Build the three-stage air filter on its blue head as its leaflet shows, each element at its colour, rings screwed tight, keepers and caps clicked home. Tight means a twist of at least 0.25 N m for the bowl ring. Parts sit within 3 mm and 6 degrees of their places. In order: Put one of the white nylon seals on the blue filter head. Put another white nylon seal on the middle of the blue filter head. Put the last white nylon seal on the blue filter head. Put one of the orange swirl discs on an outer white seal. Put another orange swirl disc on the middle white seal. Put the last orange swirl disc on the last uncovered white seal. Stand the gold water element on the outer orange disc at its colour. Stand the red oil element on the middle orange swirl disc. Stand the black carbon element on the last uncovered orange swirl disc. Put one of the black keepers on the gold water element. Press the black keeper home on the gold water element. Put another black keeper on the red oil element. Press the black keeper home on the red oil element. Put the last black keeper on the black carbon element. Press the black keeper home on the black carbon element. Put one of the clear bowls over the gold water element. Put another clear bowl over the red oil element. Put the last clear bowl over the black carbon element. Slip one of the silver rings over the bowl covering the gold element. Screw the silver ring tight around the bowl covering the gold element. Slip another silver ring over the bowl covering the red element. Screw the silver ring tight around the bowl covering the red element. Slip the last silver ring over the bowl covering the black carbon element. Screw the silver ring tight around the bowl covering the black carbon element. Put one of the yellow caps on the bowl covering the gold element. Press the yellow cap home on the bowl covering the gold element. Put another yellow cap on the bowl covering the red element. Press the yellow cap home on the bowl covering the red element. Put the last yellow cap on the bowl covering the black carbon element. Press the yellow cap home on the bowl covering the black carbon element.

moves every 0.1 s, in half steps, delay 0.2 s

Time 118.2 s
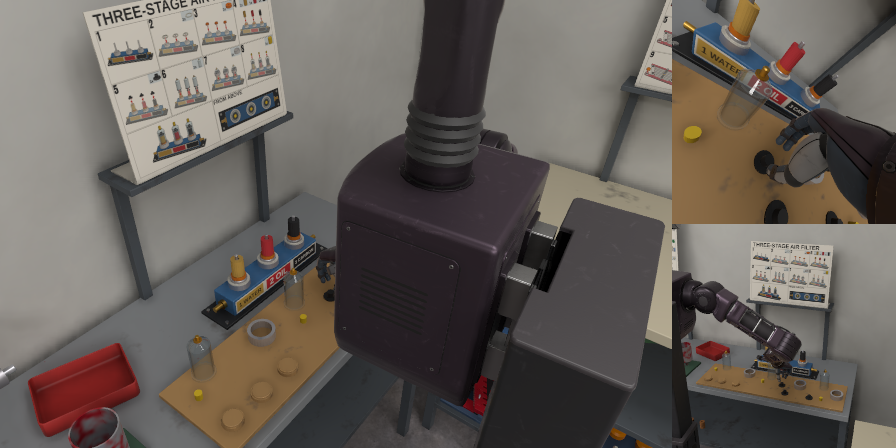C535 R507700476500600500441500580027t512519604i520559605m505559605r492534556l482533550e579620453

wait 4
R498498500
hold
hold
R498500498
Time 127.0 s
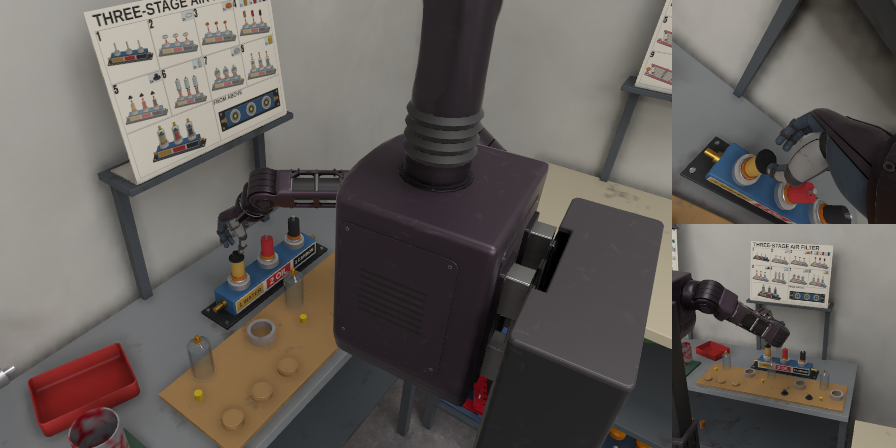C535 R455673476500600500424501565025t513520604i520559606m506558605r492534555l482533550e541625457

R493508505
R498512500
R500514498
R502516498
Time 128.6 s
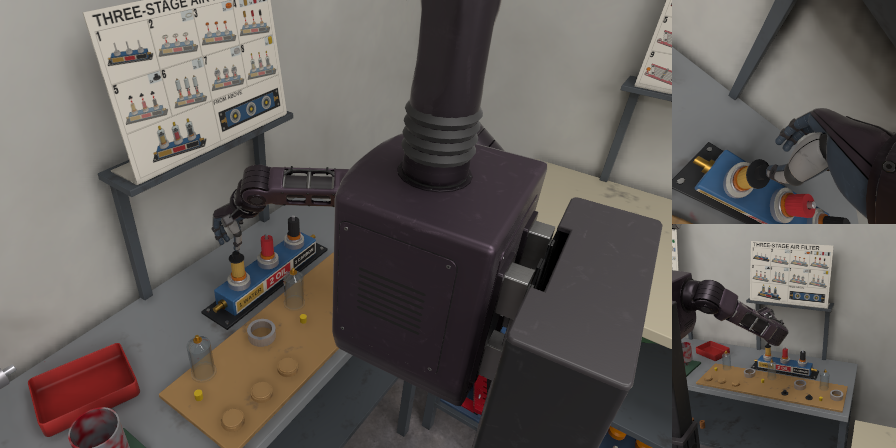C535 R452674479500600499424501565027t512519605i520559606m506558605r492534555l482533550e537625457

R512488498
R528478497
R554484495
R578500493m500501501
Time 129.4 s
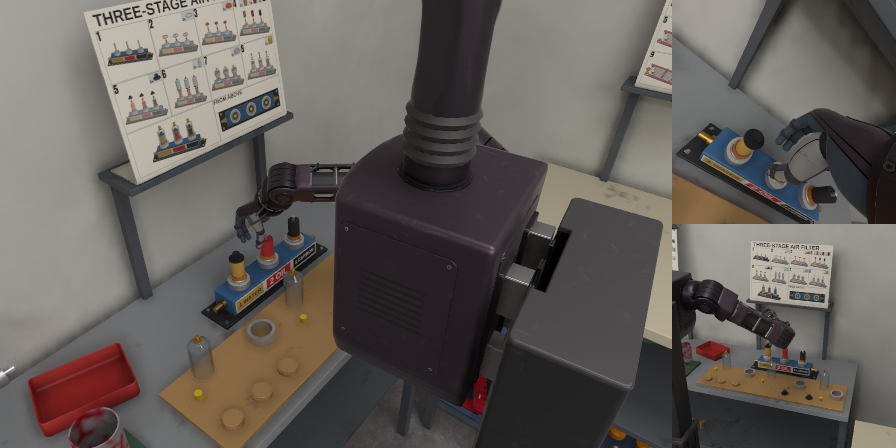C535 R467672478500600500424500565026t513520605i520559606m506559606r492534555l482533550e553621460

R600536491
R598538492
R598538494
R596540492
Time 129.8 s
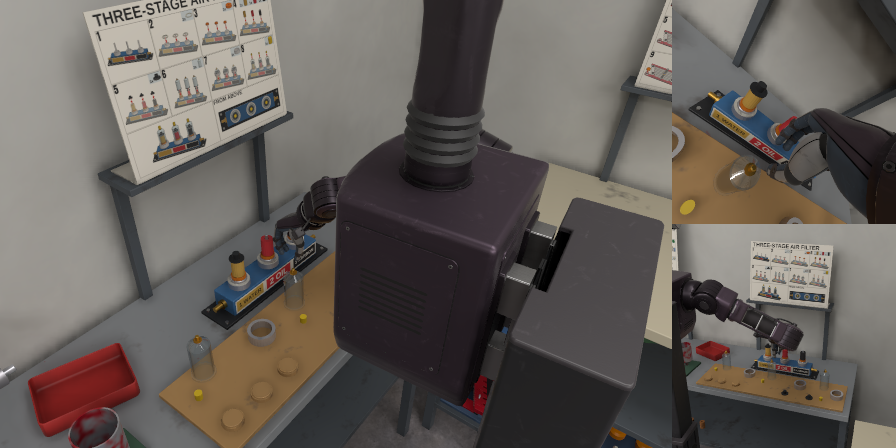C535 R488679476500600500424500565026t513520605i520559606m506559605r492534555l482533550e570615460

R598544494
R592546493
R584550494
R572552494
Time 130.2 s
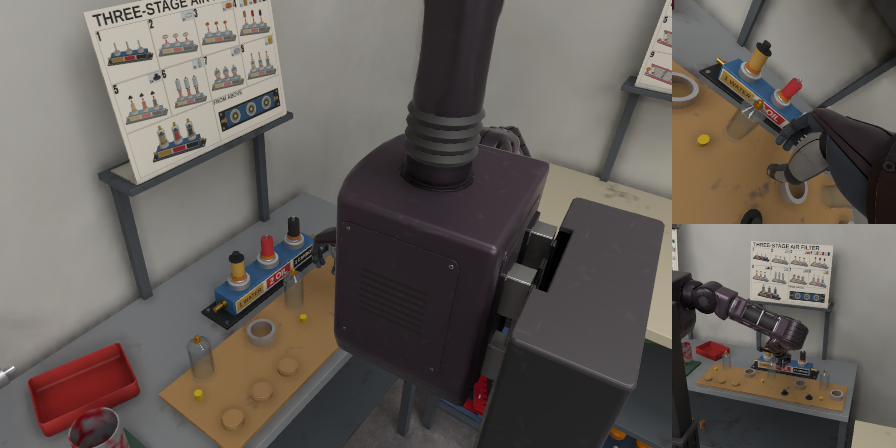C535 R508688475500600500424500565027t513520605i520559606m506559605r492534555l482533550e583607458

R550548496
R526538496
R510522496
hold
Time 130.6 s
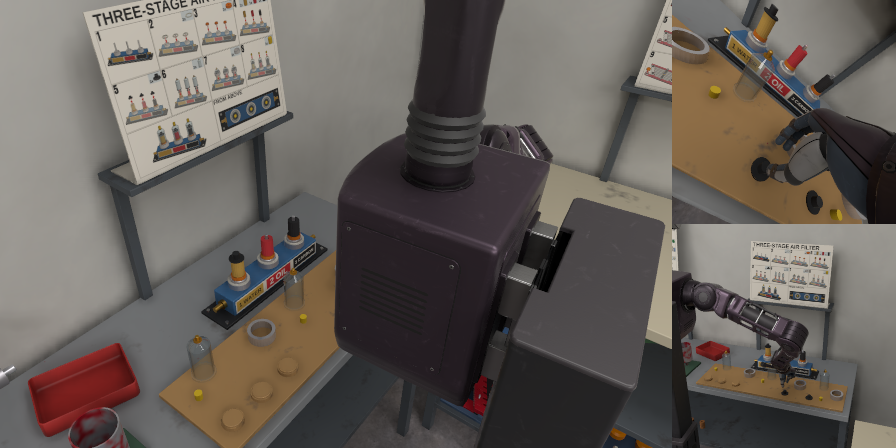C535 R523698474500600500424500565027t513520605i520559606m506559605r492534555l482533550e589607455

R498500500
hold
hold
hold
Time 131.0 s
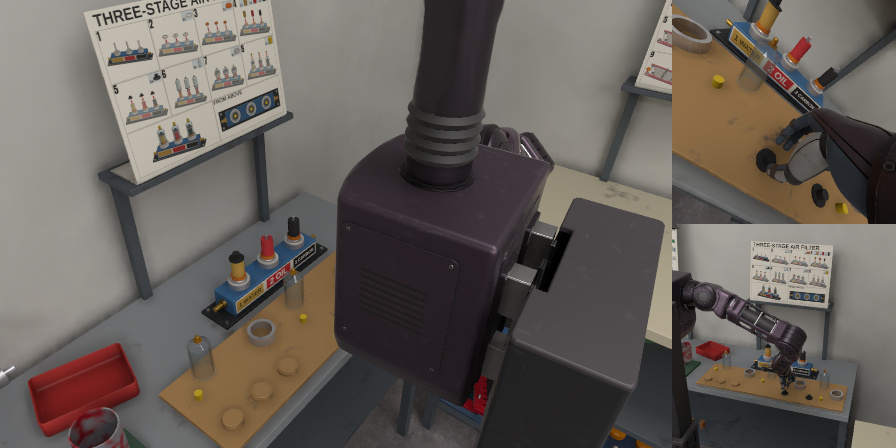C535 R524701474500600500424500565027t513520605i520559606m506559605r492534555l482533550e589609454

hold
hold
R496500499
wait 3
R498510500
R498522500t500506500i500494500m500495500
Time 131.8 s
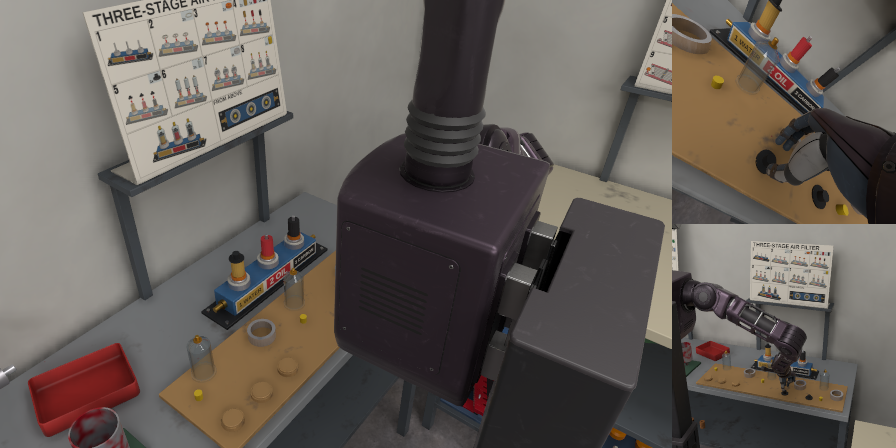C535 R524701474500600500424500565027t513520605i520559606m506559605r492534555l482533550e589609454

R498526498
R497524496t500506500i500494500m500495500
R498514498t500505500i500495500m500495500
R498506498m500495500
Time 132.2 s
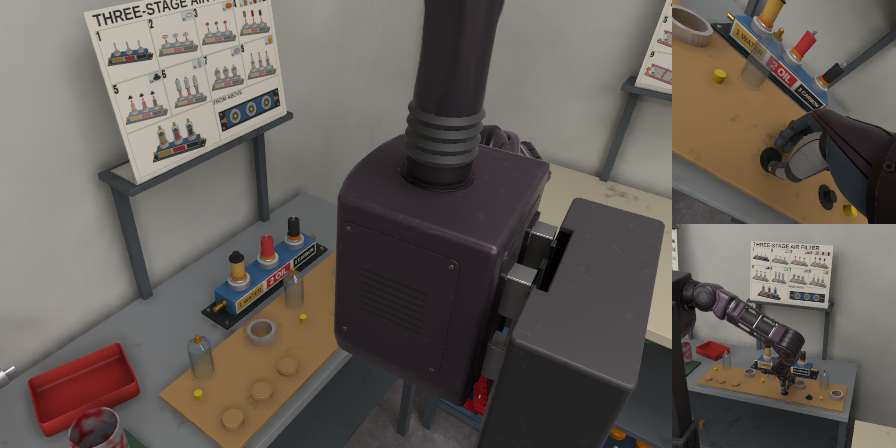C535 R524705474500600500424500565017t513525605i520554606m506555605r492534555l482533550e588612452

Rt500504498i499497499m500498499
Rt500508498i499496499m500497499r500500498l500500498
Rm500498499
Rm500497499r500500497
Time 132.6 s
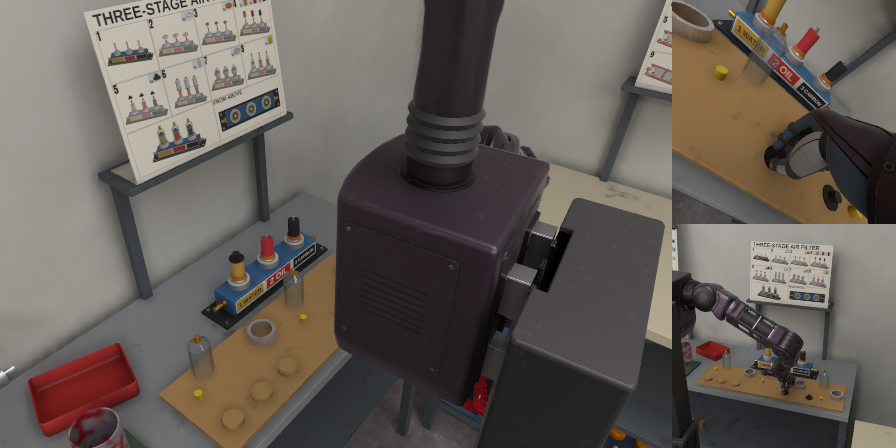C535 R524706474500600500424500565011t513528605i520550605m506552605r492534555l482533550e588614451

Rt501506498l500500498
Rt501504499i500498499r500500498
Rm499498499r500501498
R498490500l500501499e498486511
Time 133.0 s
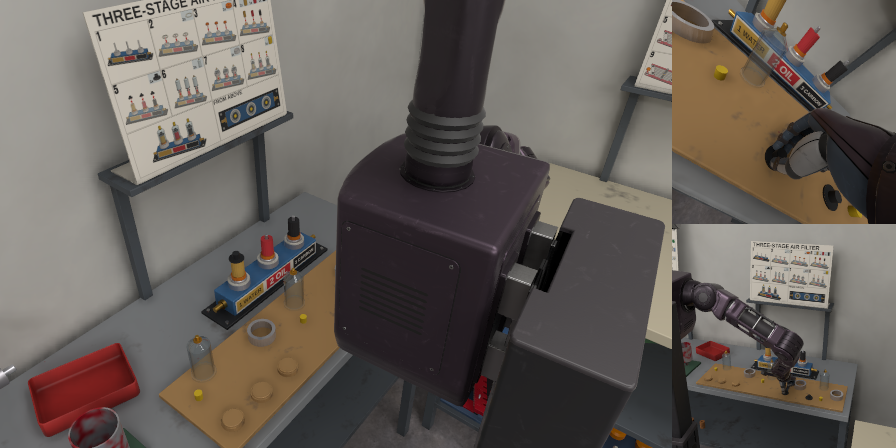C535 R524706474500600500424500565009t513529605i520550606m506552605r492534552l482533547e588614451

R494472501
R477454508
R452442514
R431438522
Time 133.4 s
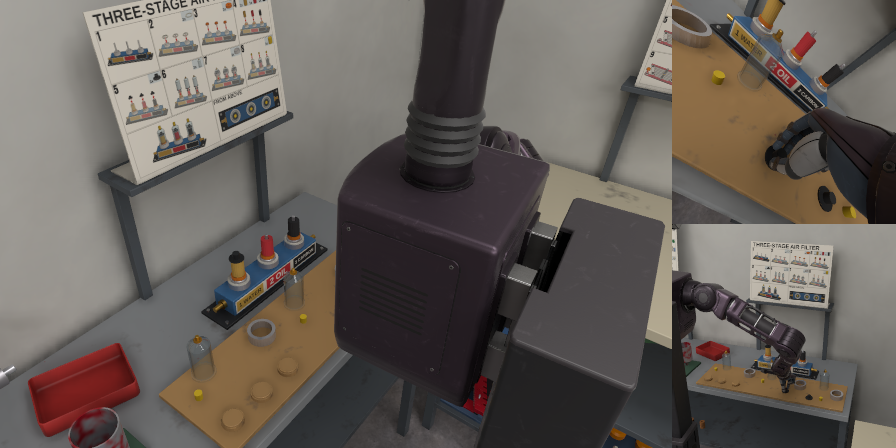C535 R523704474500600500424500565010t513529605i520550605m505552605r492535551l482534546e588612453

R417440526
R410440529
R408440530
R410440529500502500500t500504498
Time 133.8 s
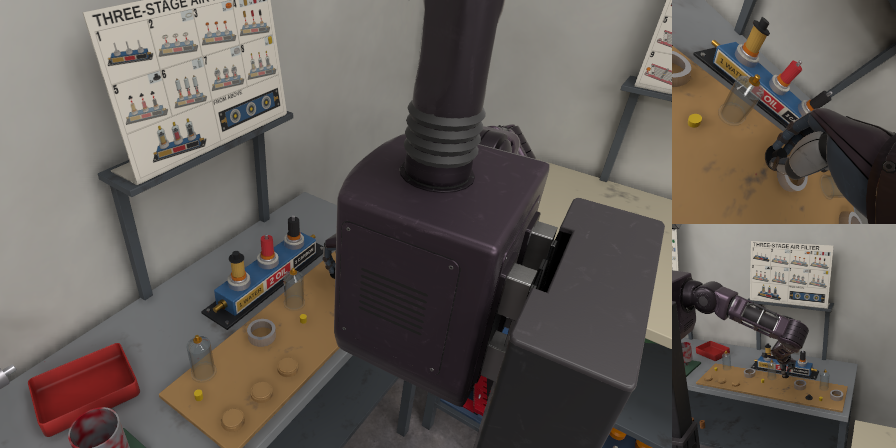C535 R509691479500600500424500565010t513529605i520550605m505552605r492535550l482534546e582607458

R408440530
R409442527
R410442529
R414450529
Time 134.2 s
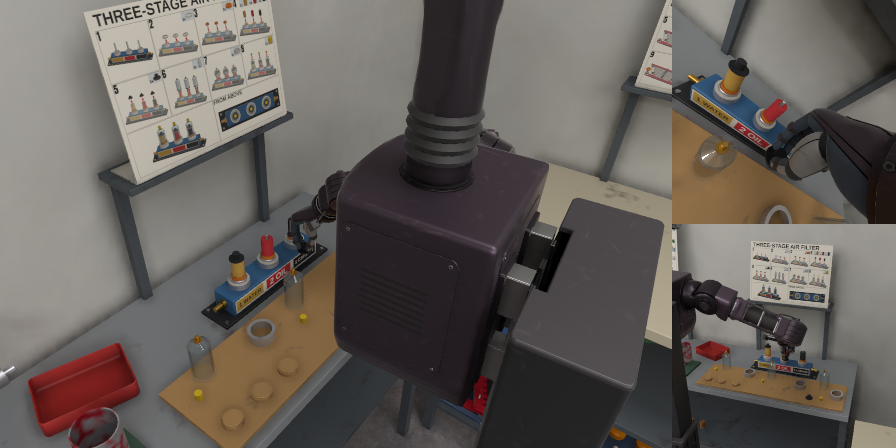C535 R490678486500600500425500566010t513529604i520550605m505552605r492535550l482534546e572610462

R421464525
R438488519
R461510511
R482518503
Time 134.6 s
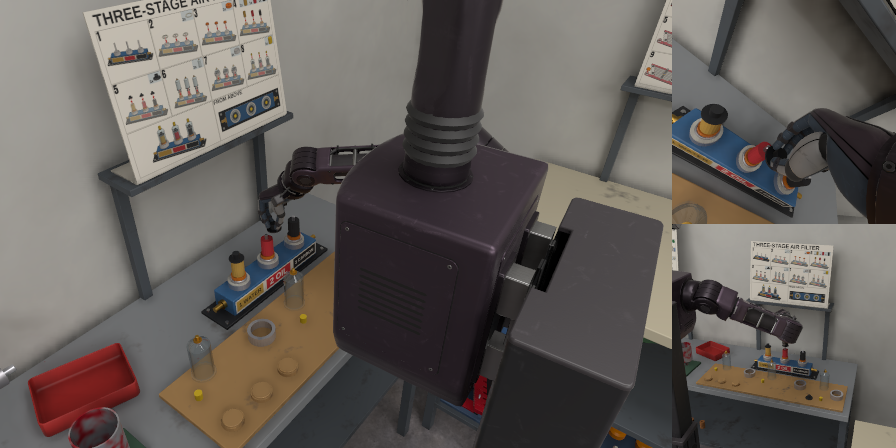C535 R473670492500600499425501566010t513529604i520550605m505552605r492535550l482534546e558614463

R496512499
hold
hold
hold
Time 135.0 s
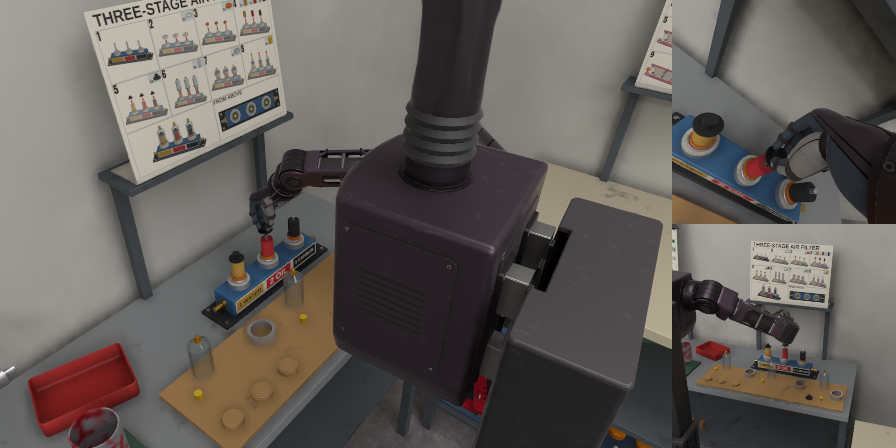C535 R469673493500600500425500566010t513529604i520550605m505552605r492535550l482534546e552617463

hold
Rt499504499m501497499
hold
R502498498
hold
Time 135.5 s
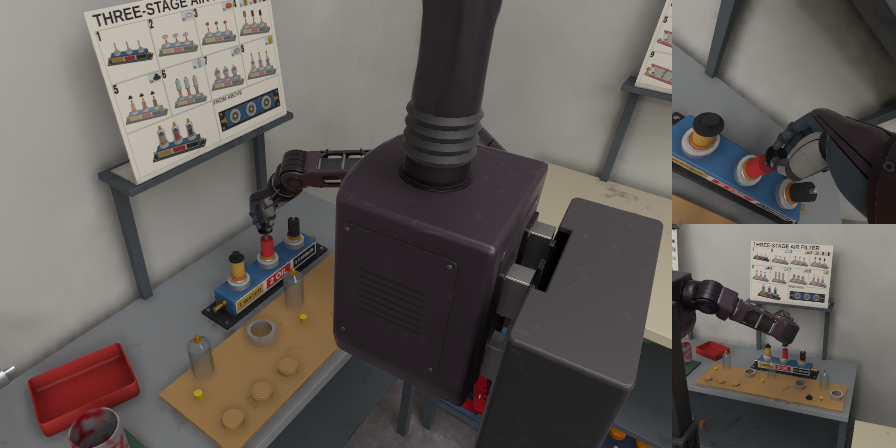C535 R469673493500600500425500566010t512529604i520550605m505552605r492535550l482534546e552617462

R501500496
hold
hold
R500498498
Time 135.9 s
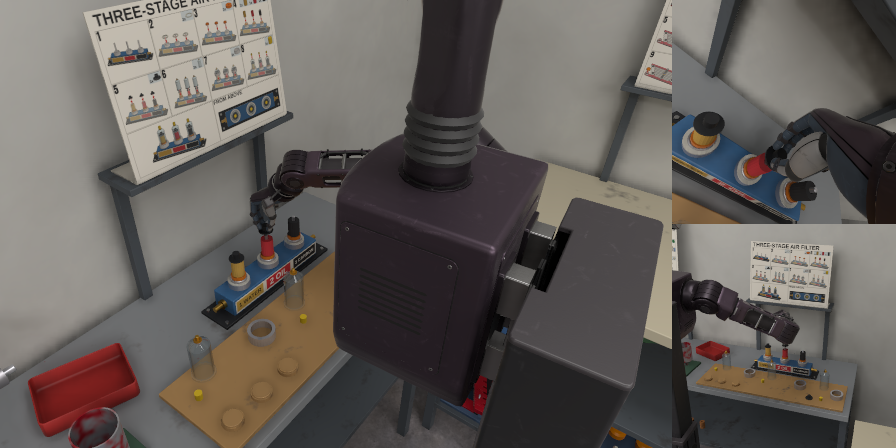C535 R470673493500600500425500566010t512528604i520549605m506552605r492535550l482534546e552617462

R500500498
R500504498t501505499i499498499m499497499
R499508496
R499510496
R499510496l500500499
R500508498t501504499i500498500
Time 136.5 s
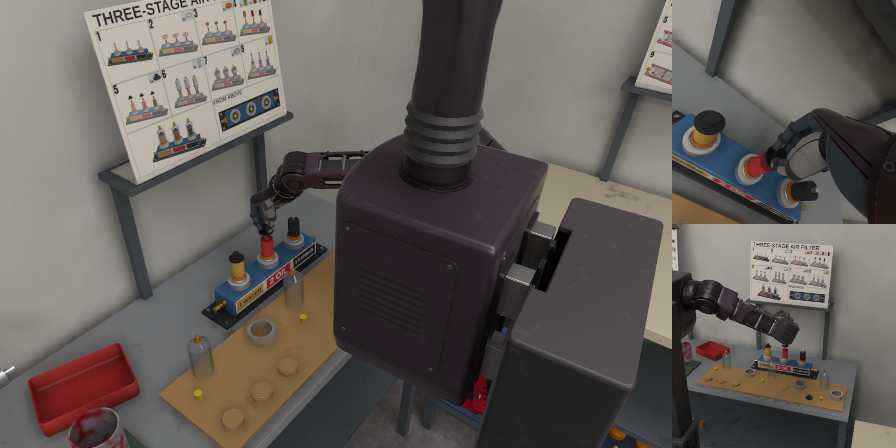C535 R470674493500600500425500566010t512528604i520549605m505552605r492535550l482534546e552617462

R502506498
R502506498
R500506498l500500501
R500506498
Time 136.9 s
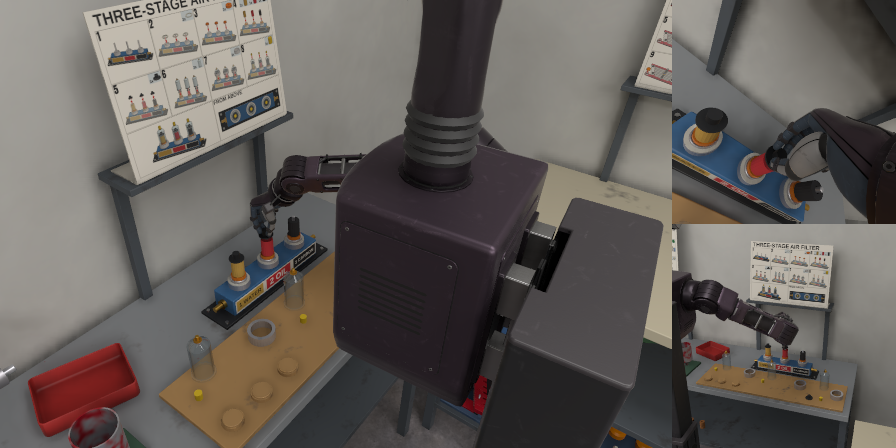C535 R470676493500600500425500566010t513528604i520550605m505552605r492535550l482534545e552618462

R500504498
hold
hold
hold
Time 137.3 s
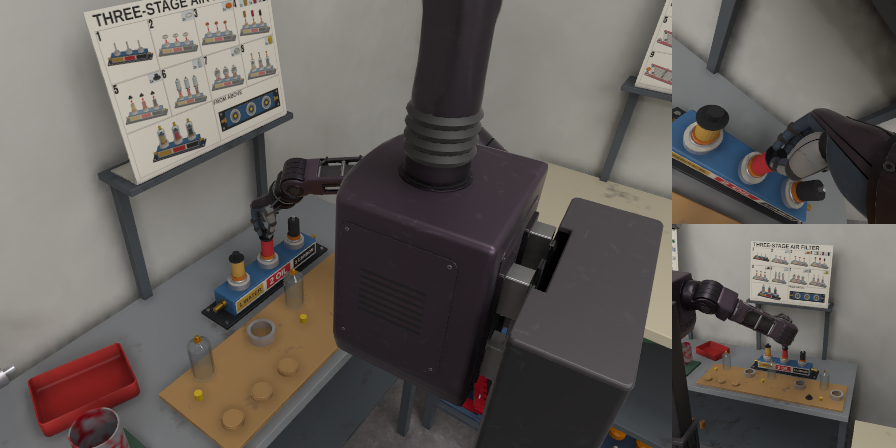C535 R470677493500600500425500566010t513528604i520549605m505552605r492535550l482534546e552619461

Rt500502500i500499500m500499500
R500500498t499500500i500499500m500499500
Rt500498500i500502500m500502500
Rt500496500i500505500m500504500
Rt500493500i500510500m500508500r500500501l500500501
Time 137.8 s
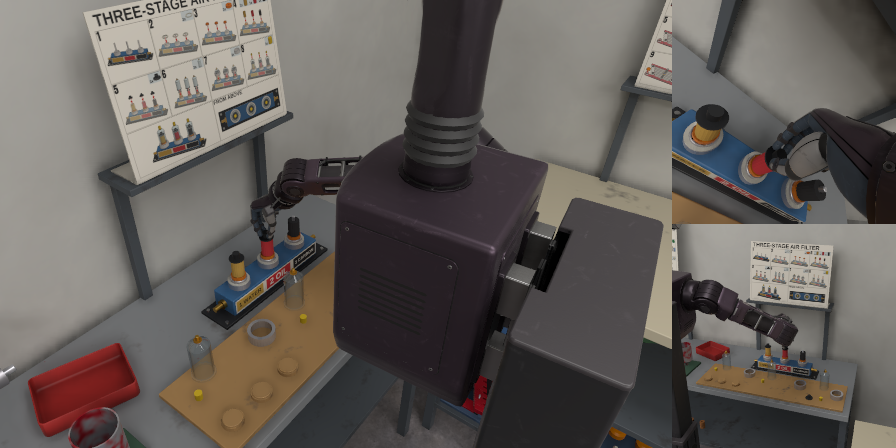C535 R470677493500600500425500566011t512527605i520549606m505552605r492535550l482534546e551619461

Ri500508500m500505500r500500502l500499502
Rr500500503l501499502
Rl501499502
Rl501499502
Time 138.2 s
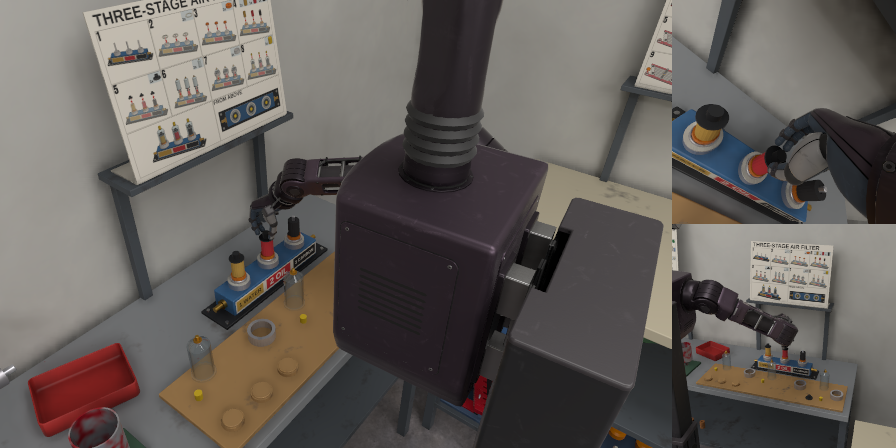C535 R470677493500600500425500566025t512521605i520558605m505559605r492535552l482533547e551619461

Rr500500502
Rl500500501
hold
R499496496r500499501
R501488496
R502480498
R500478498
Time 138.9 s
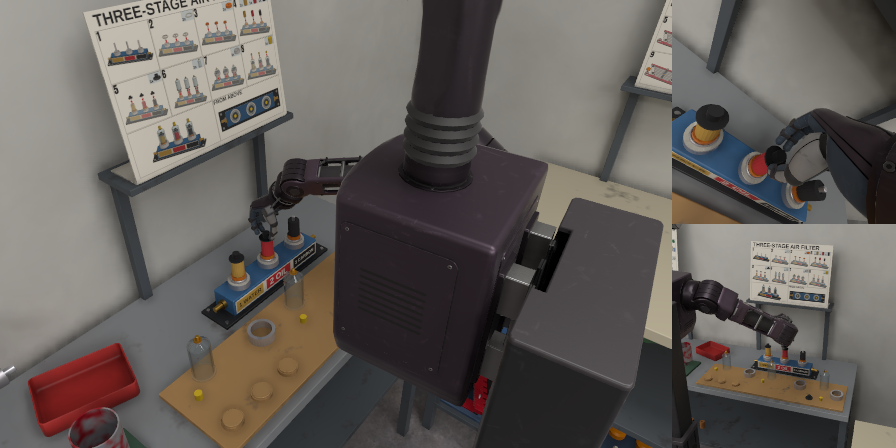C535 R470677493500600500425500566026t512520605i520559605m505558605r492534555l482533550e551619461

R496482503
R490488512
R485494519
R483500519
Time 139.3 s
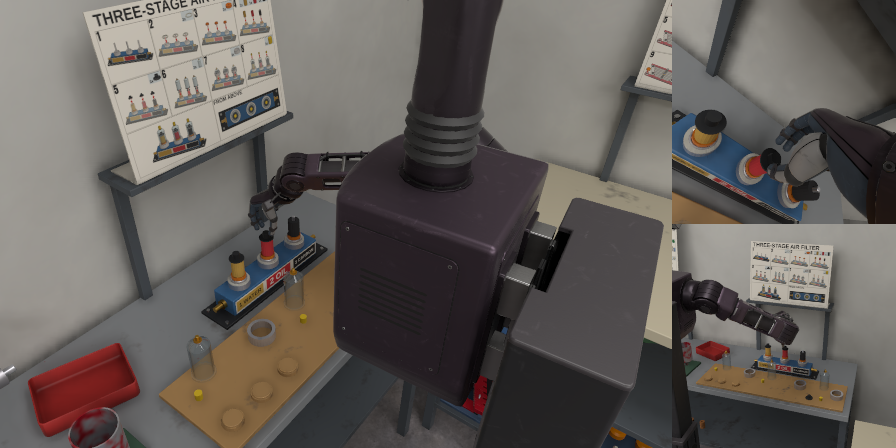C535 R470674493500600500425500566026t512520605i520559605m505558605r492534556l482533550e552617462

R486504514
R493508505
R500512500
R502514498
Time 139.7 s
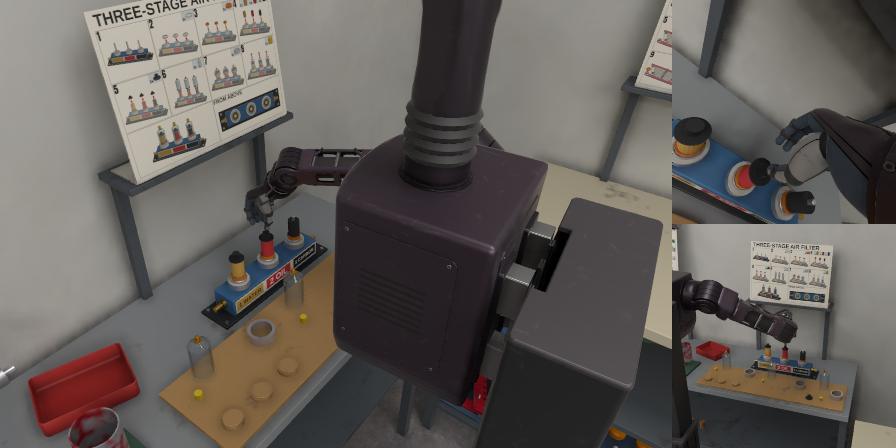C535 R467673497500600500425500566026t512520605i520559605m505558605r492534556l482533550e548618462

R502516498
R500522498
R500524498
hold
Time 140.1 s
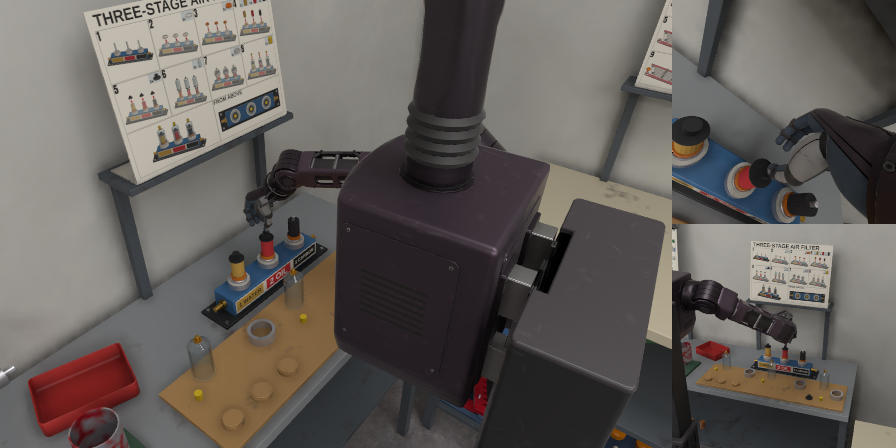C535 R466675497500600500425500566026t512521604i520559605m505558605r492534556l482533550e547618462

R500518500
R500510500t501499501e505496503
R500500498
R500492498
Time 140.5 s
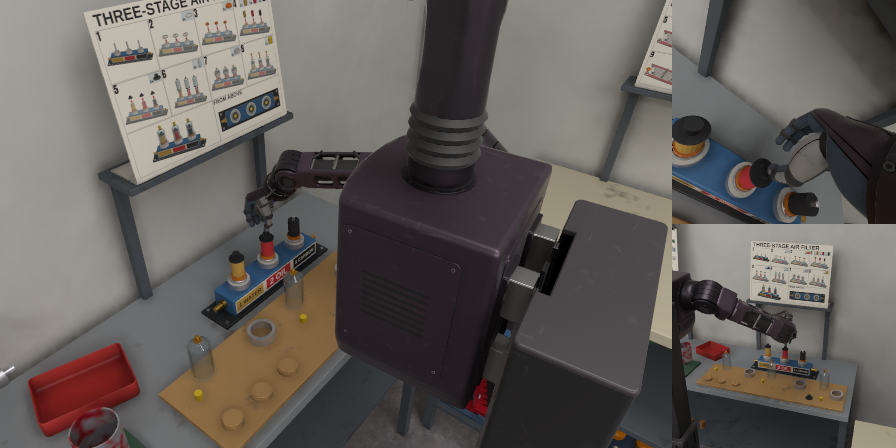C535 R466675497500600499425500566026t512521604i520559605m505558605r492534556l482533550e547618462

R500488498
hold
hold
hold
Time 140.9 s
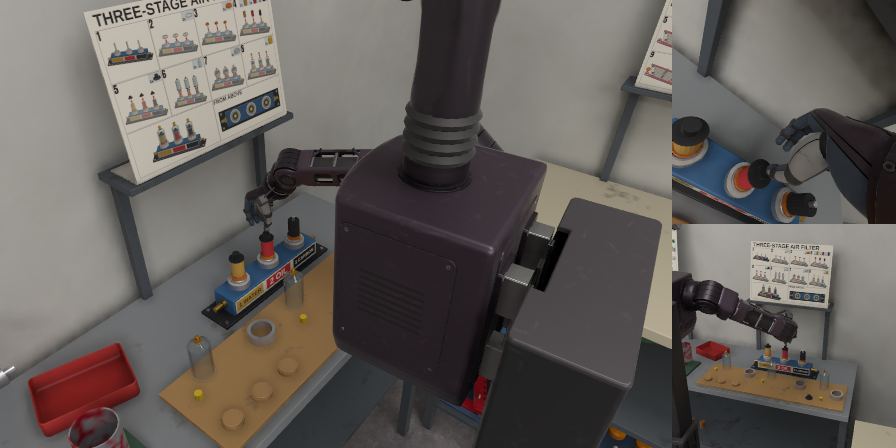C535 R466674498500600499425501566027t513520605i520559605m505558605r492534556l482533550e547617463

hold
R518496497500504500500
R542496497500508500500m500501500
R573506498500514500500
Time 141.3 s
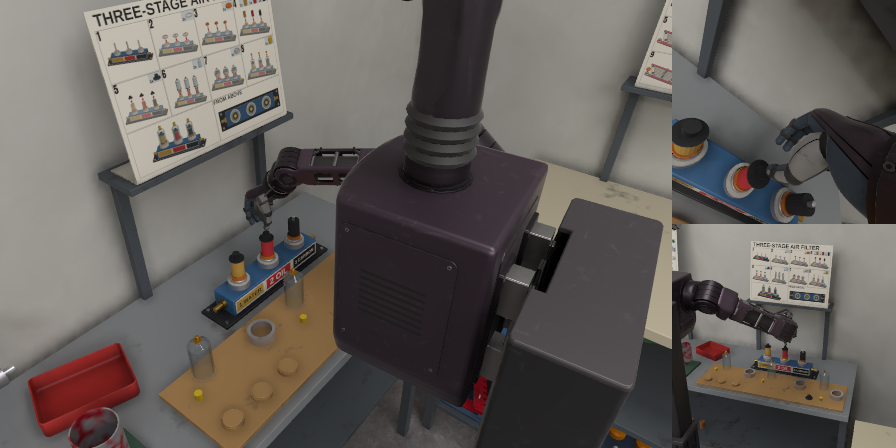C535 R466674498500600500425500566027t513520605i520559605m505558605r492534556l482533550e548617463

R593518499500516500500
R607530496500518500500
R611536498500520500500
R613538497500522500500
